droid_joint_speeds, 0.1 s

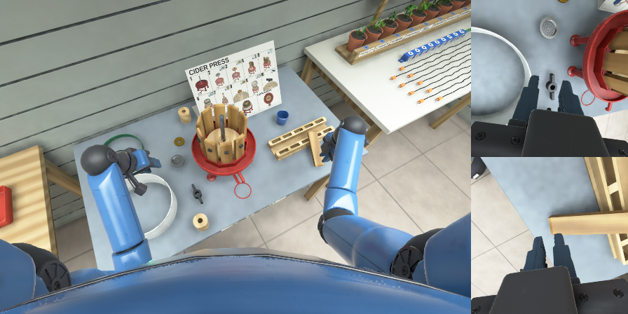R joints 21 16 82 3 -94 -120, 522 -372 109, 9 2 -100, 98 16 9, 15. L joints 19 -6 126 19 -102 9, 442 262 228, 37 -22 -90, 28 -90 33, 30. Torso joints 721. Base. Camera 96 -2 909, 48 -2 -88, -3 -100 0

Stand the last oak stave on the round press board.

[0.09, -0.14, 0.11, 0.17, 0.29, 0.61, 0.42, 0.00, 0.00, 0.00, 0.00, 0.00, 0.00, 0.69, 0.000, 0.000, 0.000, 0.00]
